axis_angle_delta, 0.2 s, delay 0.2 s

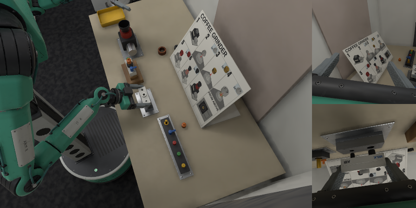R 371 -230 73, 83 -15 -54, 18 98 0, 87. L 525 72 326, 44 -90 -7, -85 -39 -36, 110. Base. Camera 231 -695 944, 17 41 -90, 87 -50 -6

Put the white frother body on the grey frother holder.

right position: 0.0 0.0 -0.9; rotation: -0.37 -0.93 -0.02 0.1; gripper: 7.8
left position: 0.0 0.0 0.0
base: 0.0 0.0 0.0
